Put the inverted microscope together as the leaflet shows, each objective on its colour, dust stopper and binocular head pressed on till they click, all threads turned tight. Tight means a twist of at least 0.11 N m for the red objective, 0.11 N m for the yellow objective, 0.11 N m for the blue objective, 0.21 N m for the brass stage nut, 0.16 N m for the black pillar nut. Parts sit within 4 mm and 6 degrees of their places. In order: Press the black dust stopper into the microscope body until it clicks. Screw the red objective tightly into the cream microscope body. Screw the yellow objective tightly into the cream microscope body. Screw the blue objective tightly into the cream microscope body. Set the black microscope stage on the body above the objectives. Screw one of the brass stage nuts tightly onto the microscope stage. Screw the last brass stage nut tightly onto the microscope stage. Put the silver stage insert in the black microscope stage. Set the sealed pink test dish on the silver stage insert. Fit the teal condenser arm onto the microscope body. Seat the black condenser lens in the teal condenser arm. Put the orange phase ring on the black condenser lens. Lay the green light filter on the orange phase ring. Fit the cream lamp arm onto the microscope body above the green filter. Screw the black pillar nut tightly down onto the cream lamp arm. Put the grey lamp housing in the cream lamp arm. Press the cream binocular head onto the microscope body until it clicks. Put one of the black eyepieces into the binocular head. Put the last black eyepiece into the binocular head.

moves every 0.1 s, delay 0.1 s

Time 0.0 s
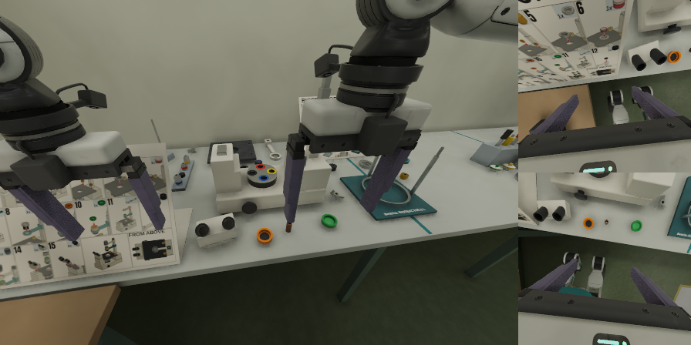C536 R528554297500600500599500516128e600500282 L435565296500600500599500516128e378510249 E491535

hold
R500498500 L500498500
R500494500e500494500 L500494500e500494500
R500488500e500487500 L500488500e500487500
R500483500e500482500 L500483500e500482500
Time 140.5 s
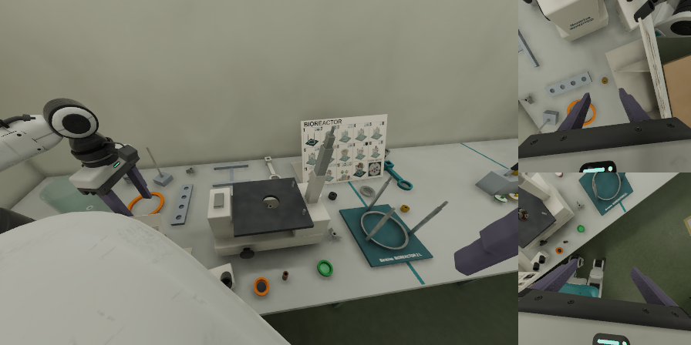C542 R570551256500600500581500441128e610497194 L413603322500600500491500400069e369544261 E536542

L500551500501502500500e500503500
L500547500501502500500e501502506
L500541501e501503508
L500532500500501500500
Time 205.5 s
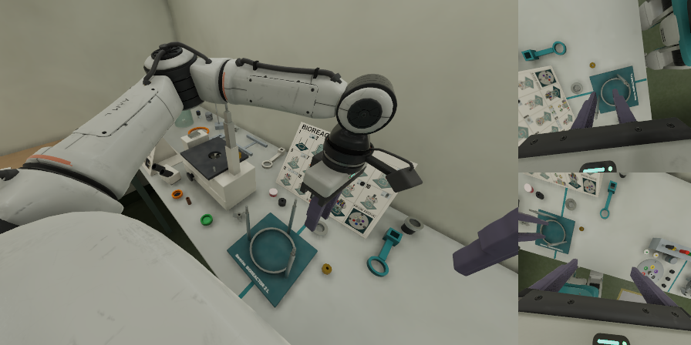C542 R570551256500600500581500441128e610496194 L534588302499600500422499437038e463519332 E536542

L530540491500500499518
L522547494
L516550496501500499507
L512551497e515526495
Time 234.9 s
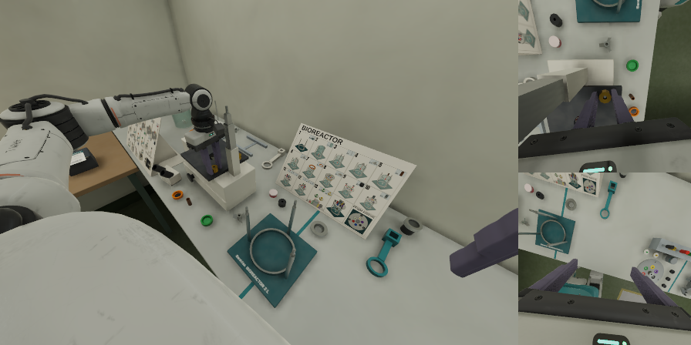C542 R570553256500600500581500441128e610496193 L456607371500600500447500415033e401537321 E536542

L500500500500448500500
L500500500500449500500
L500500500500449500500e500497501
L500500500500448500500
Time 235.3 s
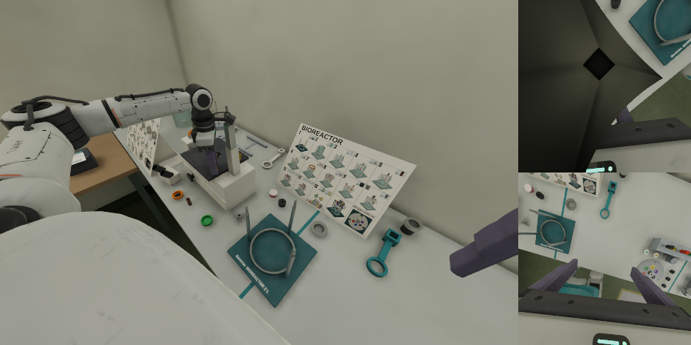C542 R570553256500600500581500441128e610496193 L456607372500600500523500403033e401538321 E536542

L500500500500448500500
L500500500500452500488
L500500500500471500500
L500500500500494500500
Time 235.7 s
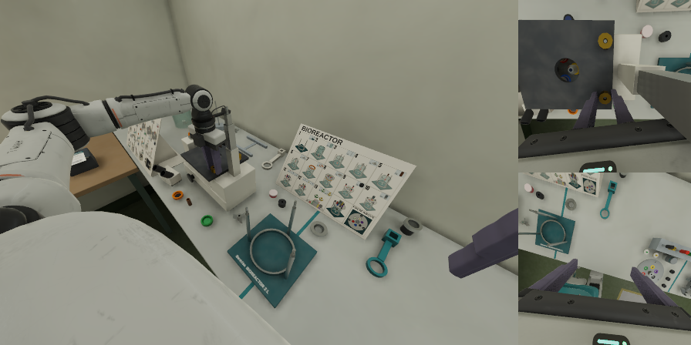C542 R570553256500600500581500441128e610496193 L456608372500600500585500447033e401537321 E536542

L500500500500521500500
L500500500500542500500
L500500500499550500500
Re499500500 L499500500500552500493e500497500
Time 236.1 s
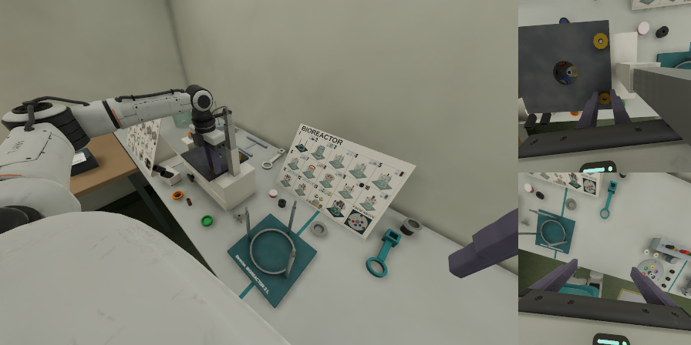C542 R570553256500600500581500441128e610496193 L456608371500600500569500428027e401538321 E536542

L499500501500552500504
L499500501500551500500
L499500501500551500500
L499500502500552500500
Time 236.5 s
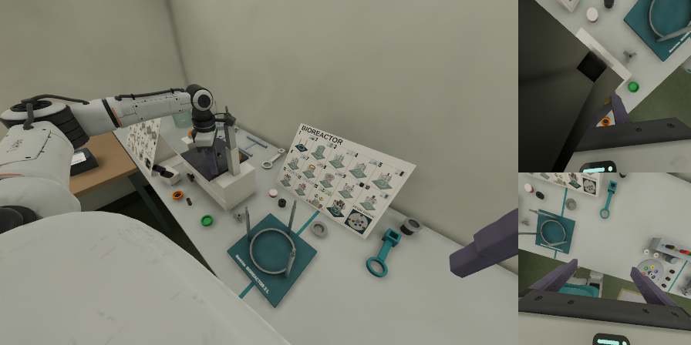C542 R570553256500600500581500441128e610496193 L456608371500600500497500400027e401537321 E536542

L499499502500552500500
L499499502500548500510
L499499503500529500506
L500500500500506500500
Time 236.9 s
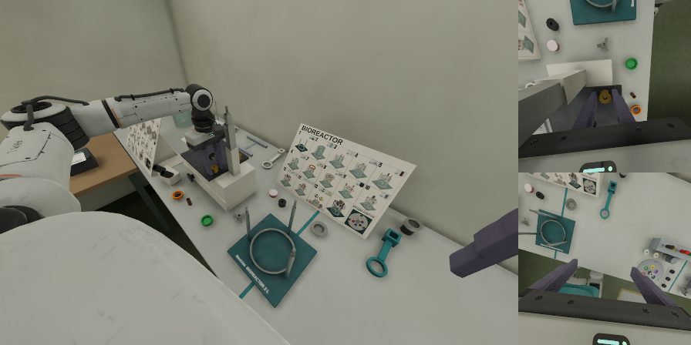C542 R570553256500600500581500441128e610496193 L456607371500600500428500431037e401538321 E536542

L501500500500479500500e500497501
L500500500500458500500
L500500500500450500500
L500501499500449500500
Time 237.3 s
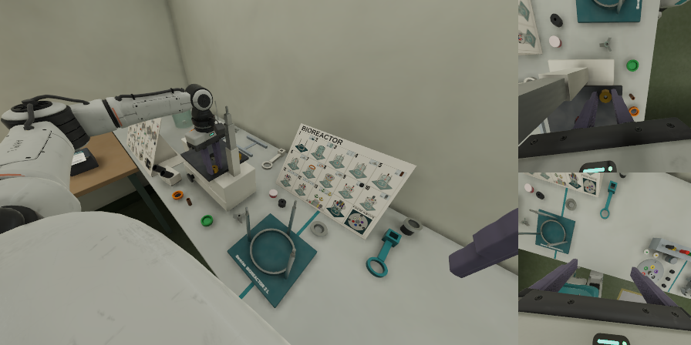C542 R570553256500600500581500441128e610496193 L456608372500600500455500410033e401537321 E536542

L500500500500448500500
L500500500500448500500
L500500500500449500500e500498501
L500500500499449500500
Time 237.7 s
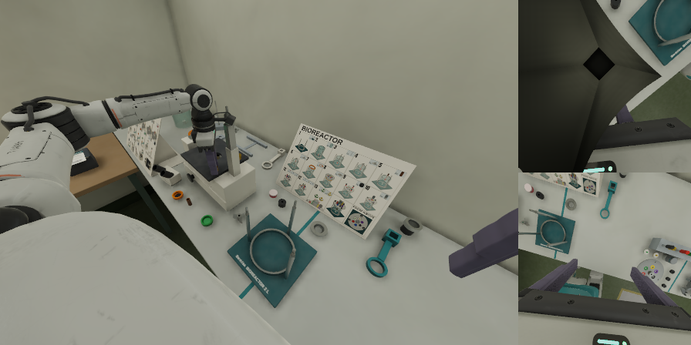C542 R570553256500600500581500441128e610496193 L456608372500600500523500403033e401538321 E536542

L500500500500448500500
L500501500500452500488
L500500500500471500500
L500499500500494500500
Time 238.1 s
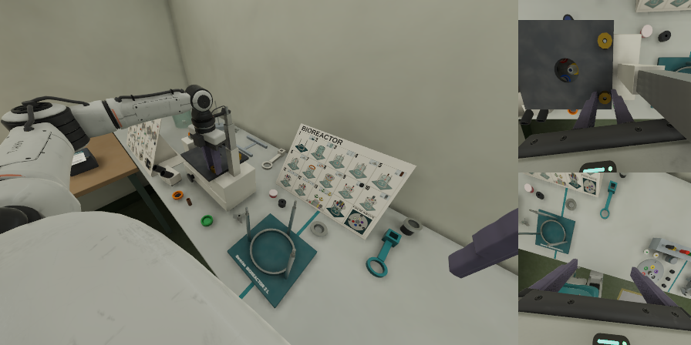C542 R570553256500600500581500441128e610496193 L456608372500600500587500451033e401538321 E536542

L500500500500521500500
L500500500500542500500e500498501
L499500500500550500500
L499500500500551500500
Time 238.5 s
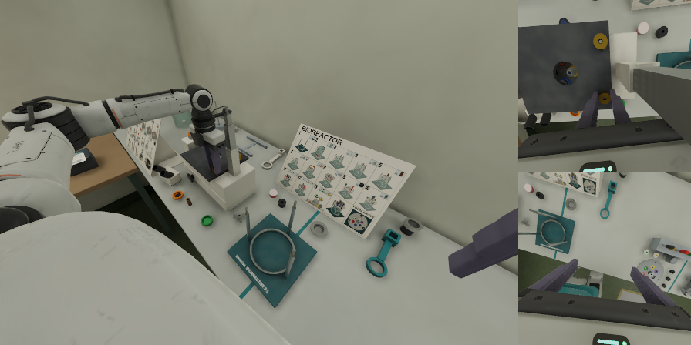C542 R570553256500600500581500441128e610496193 L456608371500600500569500427027e401537321 E536542

L499500501500551500493
L499500501500552500504
L499500501500552500500
L499500502500551500500e500497501
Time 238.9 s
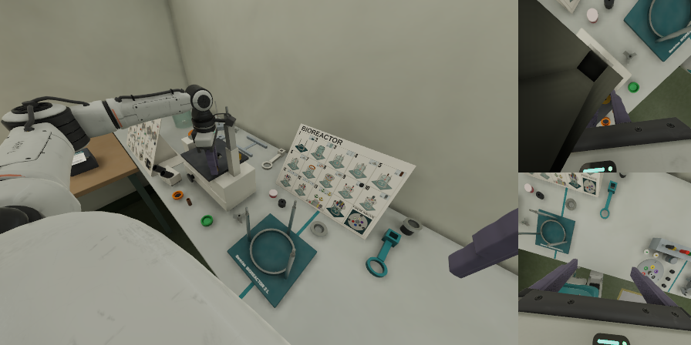C542 R570553256500600500581500441128e610496193 L456608371500600500496500400027e401538321 E536542

L499500502500551500500
L499500502500548500500
L499500503500530500500
hold
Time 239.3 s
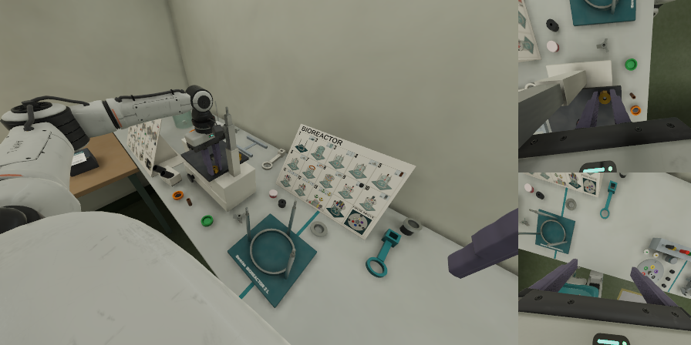C542 R570553256500600500581500441128e610496193 L456608371500600500428500431027e401538321 E536542

hold
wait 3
L500501501500500500500
hold
hold
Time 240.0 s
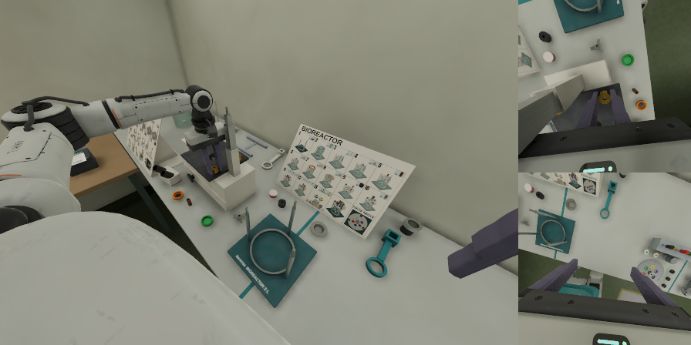C542 R570553256500600500581500441128e610496193 L456608371500600499421500438027e401538321 E536542

hold
L500500500500500500500
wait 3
L500500502500499500510
L499500503501495501506
L499500503501477501500
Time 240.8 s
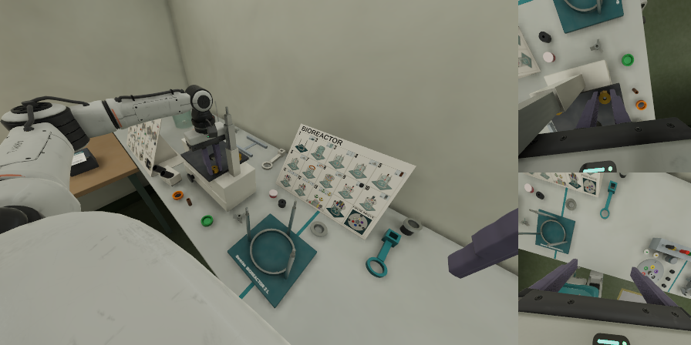C542 R570553256500600500581500441128e610496193 L456608371500600499422500437027e401538321 E536542

L499500503500458500500
L500500501500449500500
L500500500500448500500
L501500499500449500500
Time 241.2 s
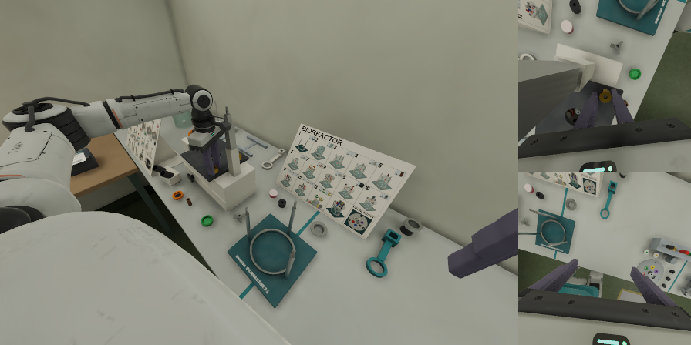C542 R570553256500600500581500441128e610496193 L456608372500600500484500401033e401538321 E536542

L500500500500449500500
L500500500500448500500e501497502
L500500500500448500500
L500500500500449500500
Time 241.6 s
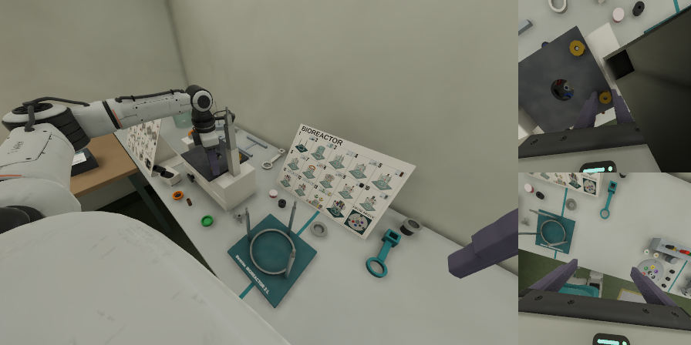C542 R570553256500600500581500441128e610496193 L456608372500600500551500414033e401538321 E536542

L500501500499452500487
L500500500500470500500
L500500500500494500500
L500500500500521500500
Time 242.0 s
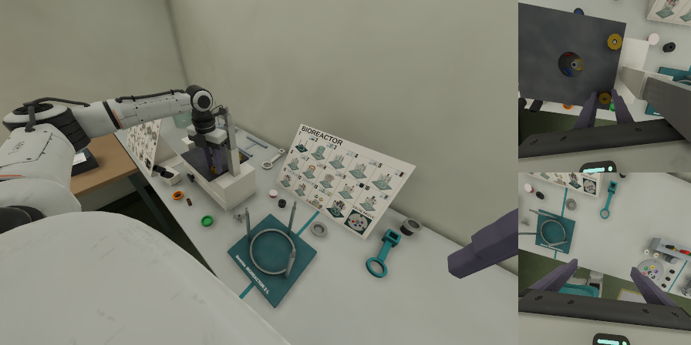C542 R570553256500600500581500441128e610496193 L456608371500600500588500453033e401538321 E536542

L500500500500542500500
L500500500500551500500
L499500500500552500500e499498500
L499500501500551500504
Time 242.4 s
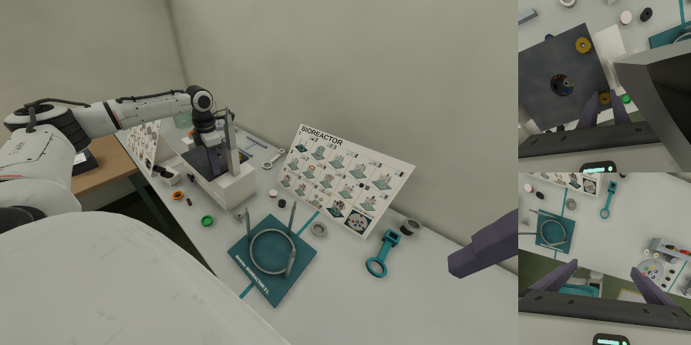C542 R570553256500600500581500441128e610496193 L456608371500600500544500410027e401539321 E536542

L499500501500551500500
L499499501500552500500
L499499502500552500500
L499499502500551500500
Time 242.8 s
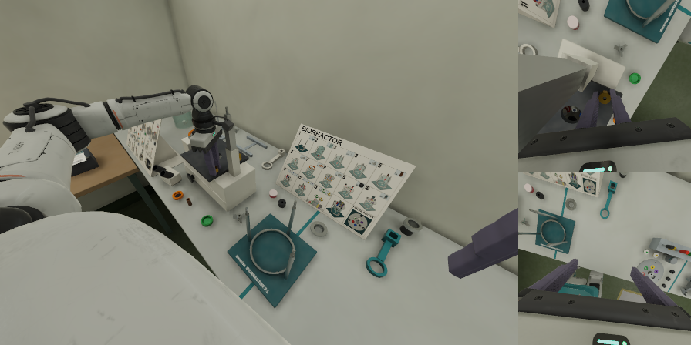C542 R570553256500600500581500441128e610496193 L456608371500600500467500406027e401538321 E536542

L499499502500548500510e500497501
L499499503500529500506
L500500500500506500500
L500500499500479500500
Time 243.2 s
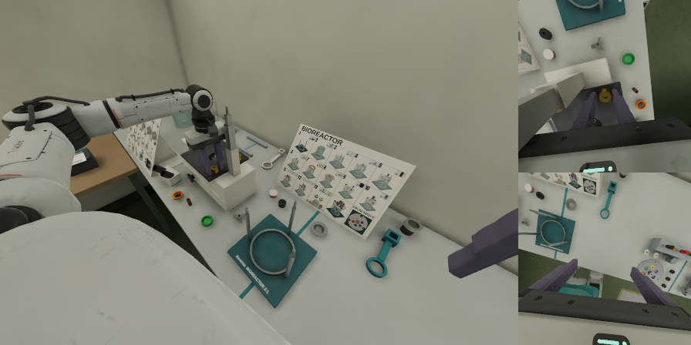C542 R570553256500600500581500441128e610496193 L456608372500600500423500437037e401538321 E536542

L500500500500458500500
L500501500500450500500
L500501500500449500500
L500500500500449500500
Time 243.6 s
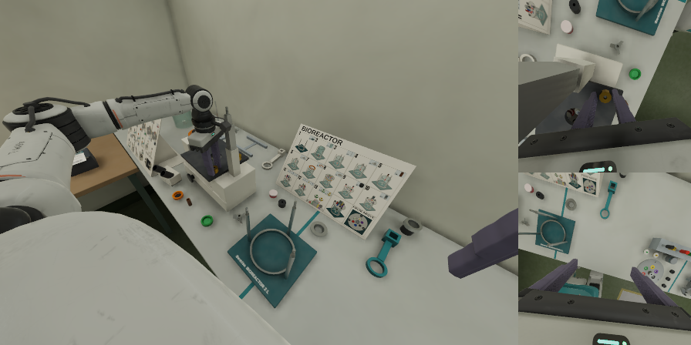C542 R570553256500600500581500441128e610496193 L456608371500600500474500404037e401538321 E536542

L500499500500448500500e500497501
L500500500500448500500
L501500500500448500500
L500500500500449500500
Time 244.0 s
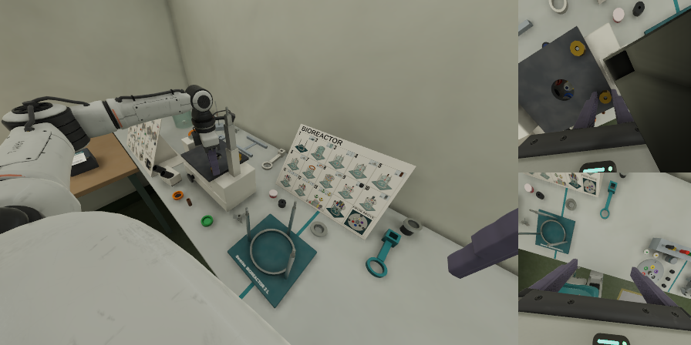C542 R570553256500600500581500441128e610496193 L456608372500600500551500414033e401538321 E536542

L500500500500452500487
L500500500500470500500
L500500500500494500500
L500500500500521500500
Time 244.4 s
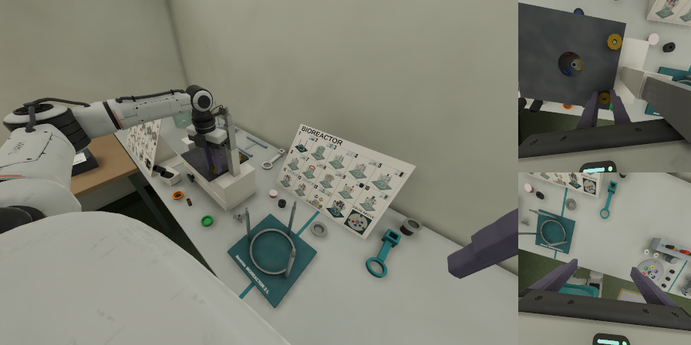C542 R570553256500600500581500441128e610496193 L456608371500600500589500453026e401538321 E536542

L500500500500542500500
L500500500500551500500
L500500500500552500500e499498500
L499500501500552500500
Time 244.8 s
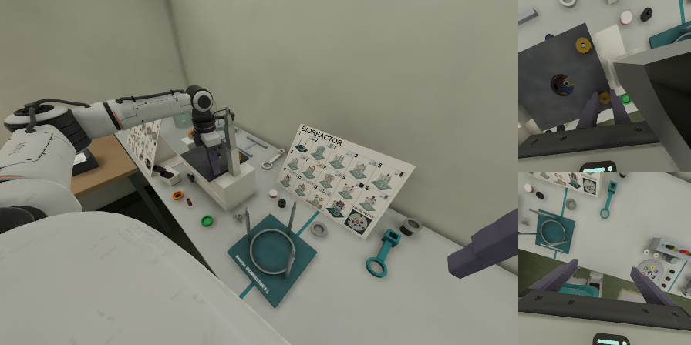C542 R570553256500600500581500441128e610496193 L456608371500600500544500410026e401539321 E536542

L499500501500551500500
L499500501500551500500
L499500502500552500500
L499500502500552500500e500497501
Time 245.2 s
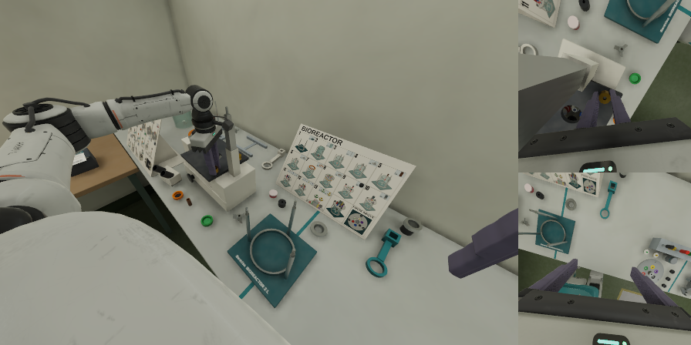C542 R570553256500600500581500441128e610496193 L456608371500600500467500406026e401538321 E536542

L499500502500548500500
L499500503500529500500
hold
L500500503501501500500
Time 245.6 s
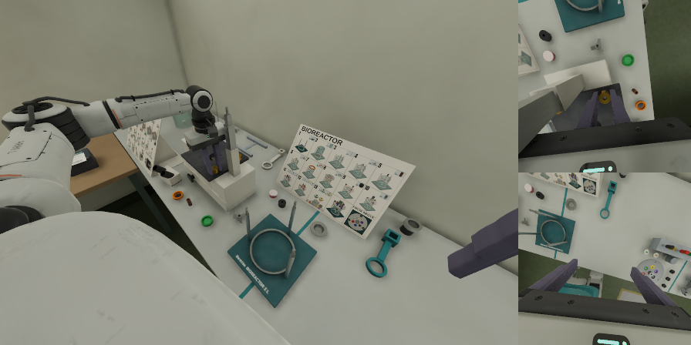C542 R570553256500600500581500441128e610496193 L456608371500600499422500438026e401538321 E536542

hold
hold
L500500500500500500500
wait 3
L500500502500499500510
L500500503501495500506
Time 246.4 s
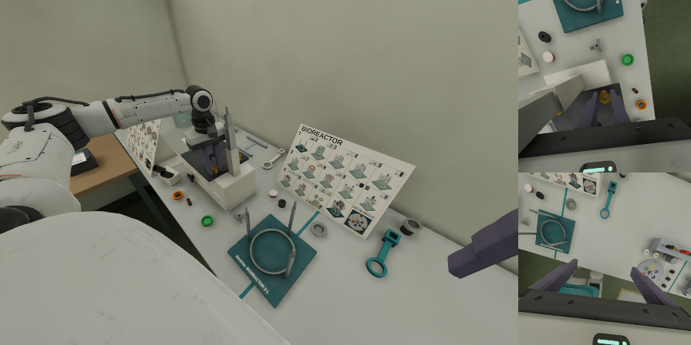C542 R570553256500600500581500441128e610496193 L456608371500600499421500438026e401538321 E536542

L500500503501477501500
L500500501500458501500
L500500500500450500500
L500500500500449500500
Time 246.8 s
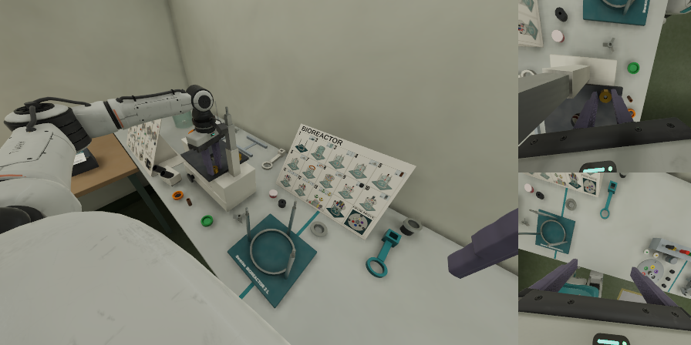C542 R570553256500600500581500441128e610496193 L456608371499600500455499411032e401538321 E536542

L500500500500449500500
L500500499500448500500
L500500499500448500500e499497500
L500500500500448500500
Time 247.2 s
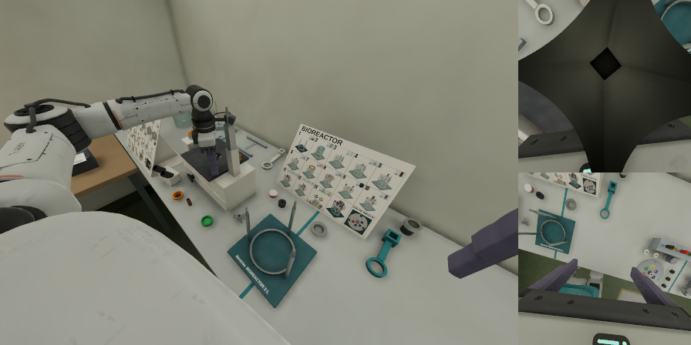C542 R570553256500600500581500441128e610496193 L456608371500600500533500405032e401539321 E536542

L501500500500448500500
L500500500500452500488
L500500500500471500500
L500500500500494500500
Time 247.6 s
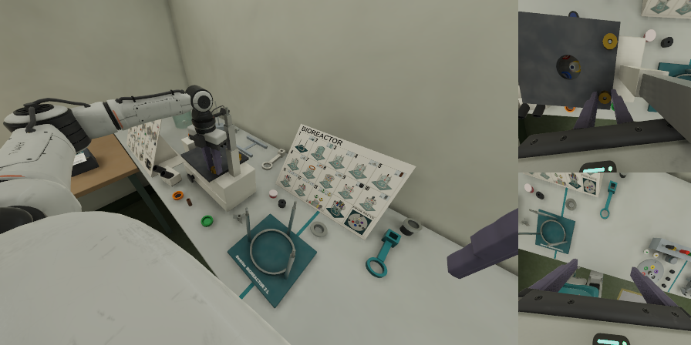C542 R570554256500600500581500441128e610496193 L456608371500600500587500451032e401539321 E536542

L500500500500521500500
L500500500500542500500
L500500500500550500500
L500500500500552500500e500498501
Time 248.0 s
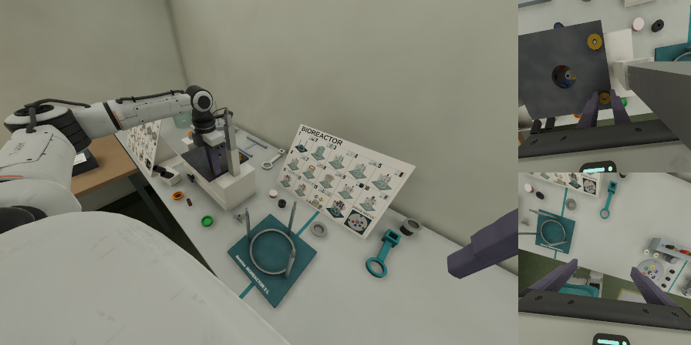C542 R570554256500600500581500441128e610496193 L456608371500600500561500421026e401539321 E536542

L499500501500552500500
L499500501500552500500
L499500501500552500500
L499500502500551500500
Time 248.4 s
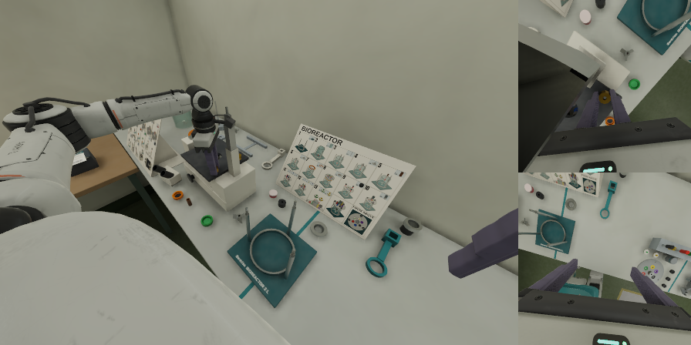C542 R570553256500600500581500441128e610496193 L456608371500600500486500401026e401538321 E536542

L499500502500551500500
L499500502500548500510e500497501
L499500503501529500506
L500500503501506500500
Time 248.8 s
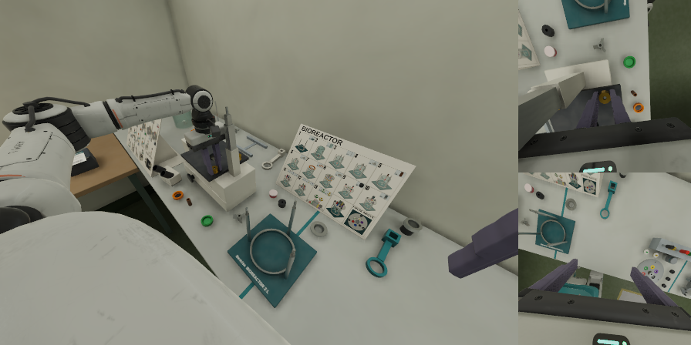C542 R570553256500600500581500441128e610496193 L456608371500600499424499435026e401538321 E536542

L500500503501479500500
L500500503500458501500
L500500500500449501500
L500500499500448500500
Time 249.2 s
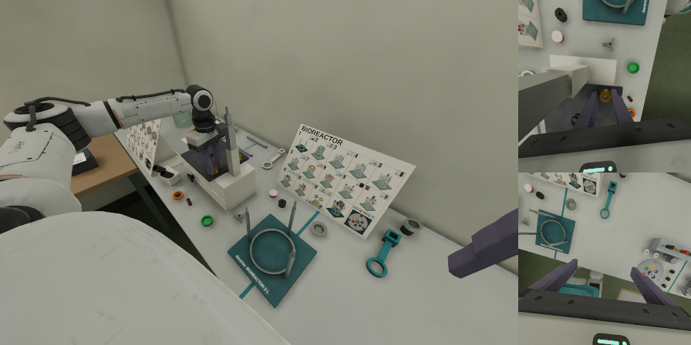C542 R570553256500600500581500441128e610496193 L456608372499600499455499411032e401538321 E536542

L500500500500448500500
L500500500500448500500
L500500500500449500500e499497500
L500500500500449500500
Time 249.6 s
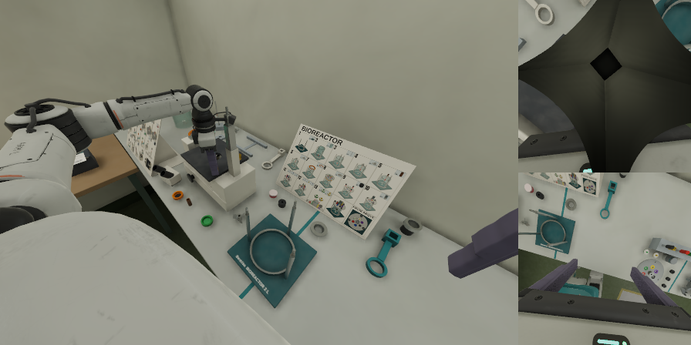C542 R570553256500600500581500441128e610496193 L456608371500600500533500405032e401539321 E536542

L500500500500448500500
L500500500500452500488
L500500500500471500500
L500500500500494500500
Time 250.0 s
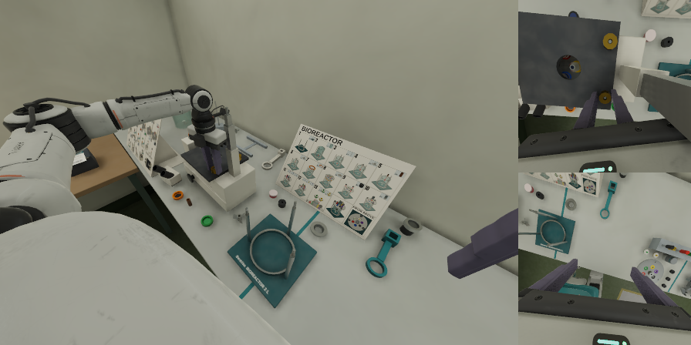C542 R570553256500600500581500441128e610496193 L456608372500600500587500451032e401538321 E536542

L500500500500521500500
L500500500500542500500
L500500500500550500500
L499500500500551500500e499498500
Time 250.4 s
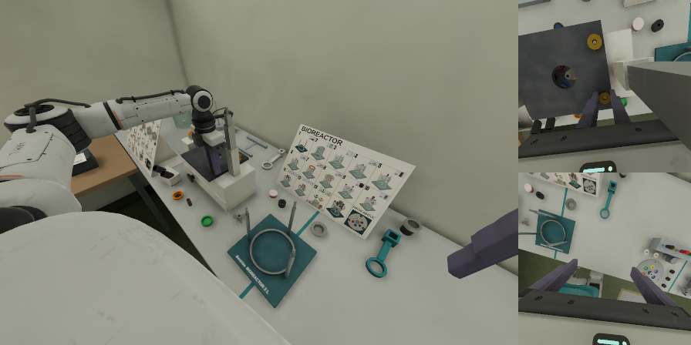C542 R570553256500600500581500441128e610496193 L456608371500600500561500421026e401539321 E536542

L499500501500552500500
L499500501500552500500
L499500501500551500500
L499500502500551500500
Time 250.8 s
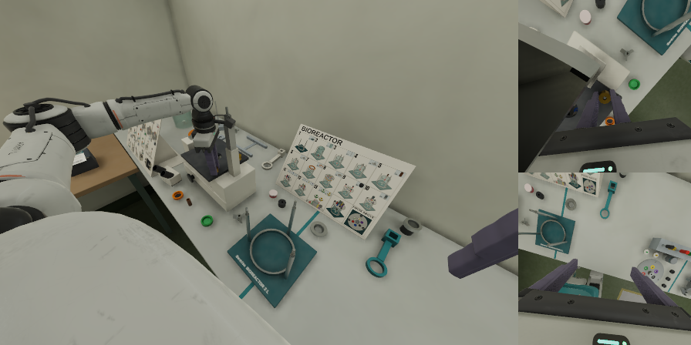C542 R570553256500600500581500441128e610496193 L456608371500600500477500403026e401539321 E536542

L499500502500552500500
L499500502501548500500e499498500
L499500503501529500500
L499500503501510500500
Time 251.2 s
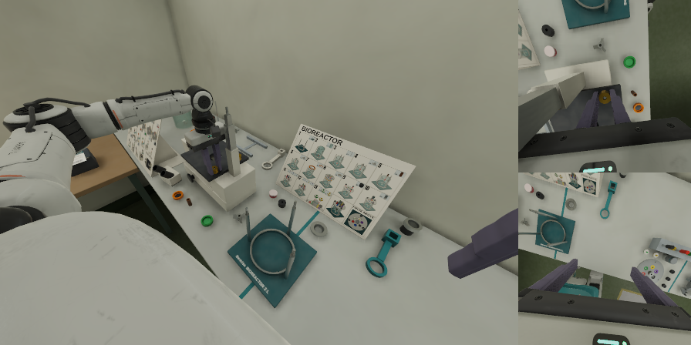C542 R570553256500600500581500441128e610496193 L456608371500600499424499435026e401538321 E536542

hold
hold
L500500500500500500500
hold
hold
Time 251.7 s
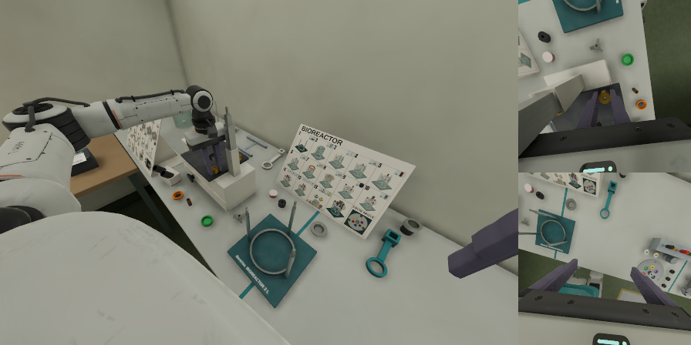C542 R570553256500600500581500441128e610496193 L456608371500600499421499439026e401538321 E536542

hold
L500500502500499500510
L500500503500495500506
L500500503501477500500
L499500503501458500500
L500500500500450500500
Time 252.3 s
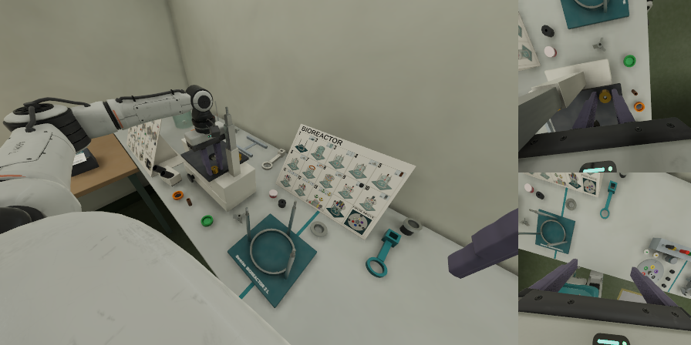C542 R570553256500600500581500441128e610496193 L456608372500600500439500421036e401538320 E536542

L500499499500448500500
L500500500499448500500
L500500500499448500500
L500500500500448500500e500497501
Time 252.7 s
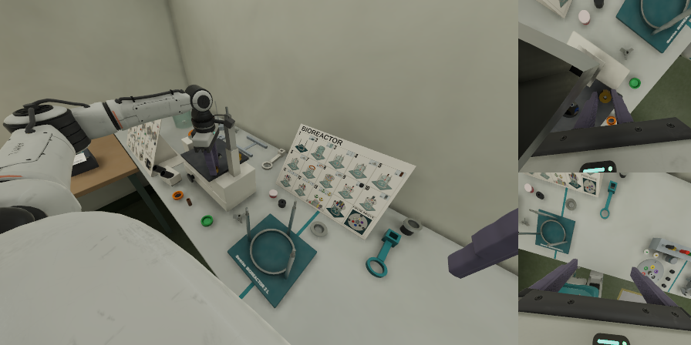C542 R570553256500600500581500441128e610496193 L456608372500600500513499401032e401539321 E536542

L500500500500449500500
L500500500500449500500
L500501500500452500488
L501500500500470500500
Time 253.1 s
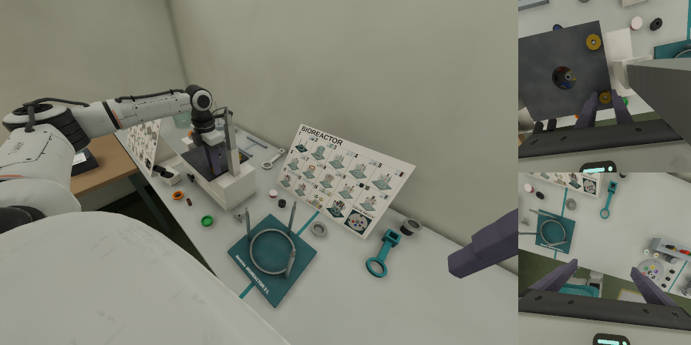C542 R570553256500600500581500441128e610496193 L456608372500600500574500432032e401538321 E536542

L500500500500494500500
L500500500500521500500
L500500500500542500500
L500500500500550500500
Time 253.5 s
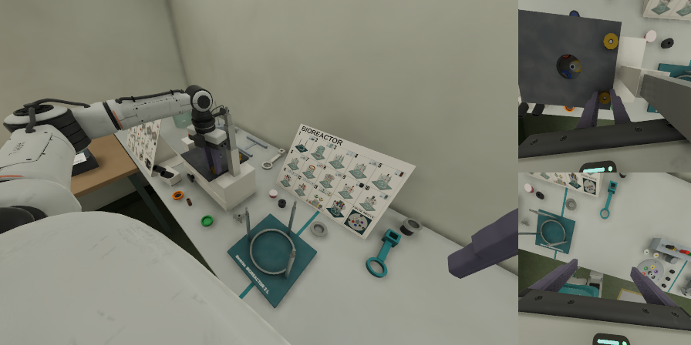C542 R570553256500600500581500441128e610496193 L456608371500600500581500442026e401539321 E536542

L499500500500551500500
L499500501500552500500e499497500
L499499501500552500500
L499499501500551500500
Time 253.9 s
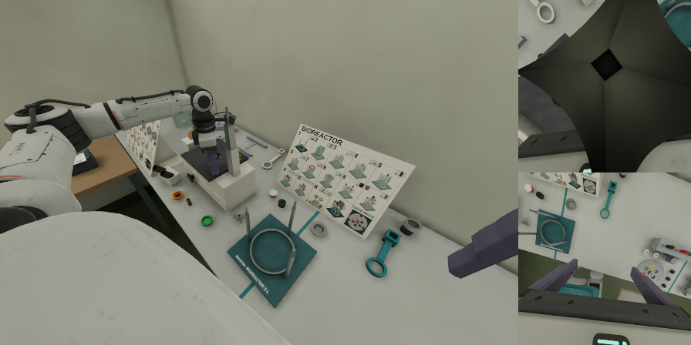C542 R570553256500600500581500441128e610496193 L456608371500600500506500400026e401538321 E536542

L499499502500551500500
L499499502500552500500
L499499502500548500510
L499499503500529500506
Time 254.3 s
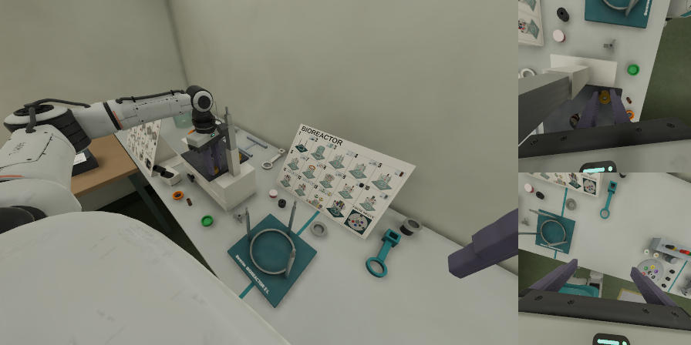C542 R570553256500600500581500441128e610496193 L456608371500600500441500419026e401539321 E536542

L499499503500510500500
hold
L500501500500496500500
L500500499500478500500
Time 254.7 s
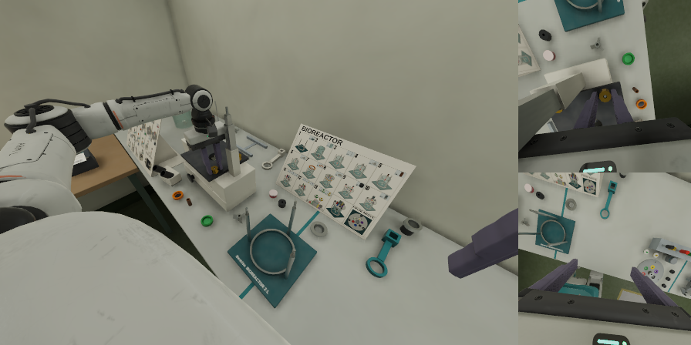C542 R570553256500600500581500441128e610496193 L456608372500600500422500437032e401539320 E536542

L500500500500458500500e499497500
L500500500500450500500
L500500500500448500500
L500500500500448500500
